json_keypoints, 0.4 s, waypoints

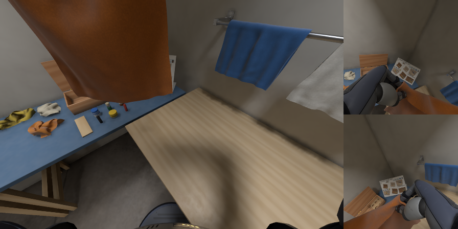R 404 41 1533, 36 70 -61, 85 -52 -9, 0, tips 14 41 124, 22 50 126, 6 49 125, -12 47 121, -28 49 109. L 409 304 1531, 33 -72 -61, -87 -48 9, 0, tips 15 -39 125, 22 -51 126, 3 -47 126, -12 -47 121, -28 -49 109. Base. Head 0 46. Camera 131 1 1394, 70 0 -72, 0 -100 0
{"right": {"points": [360.3, -42.9, 1606.4, 395.1, 46.5, 1533.6, 412.1, 36.2, 1531.8], "thumb": [14.0, 41.0, 123.8], "index": [21.6, 50.1, 125.6], "middle": [5.8, 48.6, 124.7], "ring": [-12.2, 46.8, 121.1], "little": [-28.0, 48.6, 109.3]}, "left": {"points": [369.6, 390.5, 1604.5, 400.5, 299.7, 1531.7, 418.0, 309.2, 1529.9], "thumb": [14.6, -38.6, 124.6], "index": [21.7, -50.9, 125.8], "middle": [3.4, -47.4, 125.8], "ring": [-12.5, -47.0, 121.4], "little": [-27.8, -48.8, 108.7]}, "base": [0.0, 0.0, 0.000], "head": [0.001, 0.801]}

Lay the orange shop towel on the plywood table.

{"right": {"points": [359.2, -43.3, 1606.4, 394.1, 46.6, 1534.2, 411.9, 35.7, 1532.3], "thumb": [19.4, 72.1, 107.7], "index": [18.6, 29.3, 115.5], "middle": [5.2, 40.4, 120.5], "ring": [-12.2, 46.7, 121.2], "little": [-27.9, 49.4, 109.3]}, "left": {"points": [368.4, 390.4, 1604.5, 399.6, 299.5, 1532.0, 417.1, 309.0, 1530.4], "thumb": [19.1, -71.0, 109.0], "index": [19.1, -29.8, 116.3], "middle": [4.8, -38.2, 120.5], "ring": [-12.5, -47.0, 121.3], "little": [-27.8, -49.2, 109.2]}, "base": [0.0, 0.0, -0.257]}
